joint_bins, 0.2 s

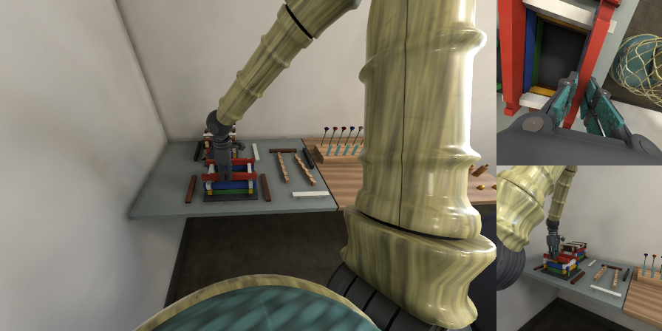R joints 150 18 19 122 139 39 -25, 612 -173 140, 0 0 -100, -91 41 0, 16. Torso joints 545. Base. Head -26 41. Camera 126 -38 621, 68 -33 -66, -44 -90 0

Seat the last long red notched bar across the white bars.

126 127 128 128 127 127 129 20 128 128 128 128 128 128
